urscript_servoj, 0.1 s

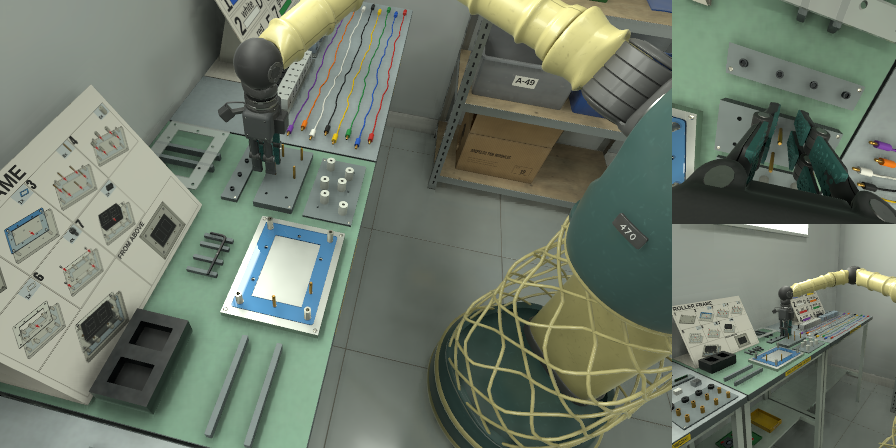R joints 115 67 58 103 97 79 -115, 704 -465 912, 0 0 -100, -54 -84 0, 22. Torso joints 606. Base. Camera 843 234 1568, -26 -57 -77, -94 34 6
servoj([2.0024, 1.1737, 1.0072, 1.8012, 1.6966, 1.3764, -2.0013])
rq_move(205)
set_torso([0.606])
set_base([0.000, 0.000, 0.0000])

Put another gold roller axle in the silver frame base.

servoj([2.0018, 1.1714, 1.0069, 1.7988, 1.7001, 1.3787, -2.0023])
set_base([0.000, 0.000, -0.0002])
